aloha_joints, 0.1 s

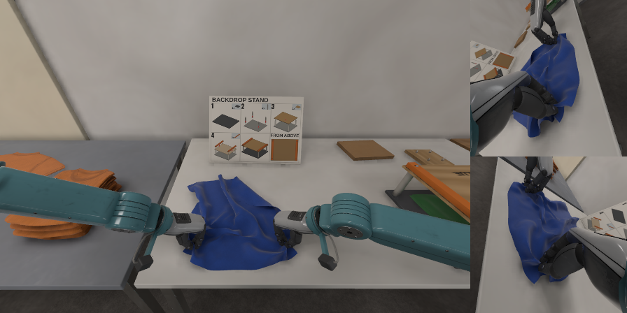R joints 70 54 -79 121 54 -53 23, 459 -138 15, 0 -1 -100, 67 74 -1, 0, tips 15 34 125, 21 48 125, 5 47 126. L joints 114 41 -133 119 54 -23 41, 450 114 15, 0 1 -100, -52 85 1, 0, tips 15 -38 125, 22 -51 126, 4 -48 126. Torso joints 237. Base. Head 0 36. Camera 184 0 507, 81 0 -58, 0 -100 0
[1.997, 0.715, -2.320, 2.072, 0.944, -0.399, 0.708, 0.00, 0.015, -0.038, 0.125, 0.022, -0.051, 0.126, 0.004, -0.048, 0.126, 1.229, 0.936, -1.385, 2.105, 0.942, -0.916, 0.397, 0.00, 0.015, 0.034, 0.125, 0.021, 0.048, 0.125, 0.005, 0.047, 0.126, 0.237, 0.000, 0.000, 0.000, -0.001, 0.620]

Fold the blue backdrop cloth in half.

[1.983, 0.719, -2.317, 2.066, 0.932, -0.396, 0.712, 0.00, 0.017, -0.061, 0.116, 0.020, -0.038, 0.120, 0.005, -0.041, 0.122, 1.220, 0.938, -1.388, 2.102, 0.935, -0.905, 0.399, 0.01, 0.017, 0.054, 0.118, 0.019, 0.037, 0.120, 0.005, 0.040, 0.122, 0.236, 0.000, 0.000, 0.000, -0.001, 0.620]
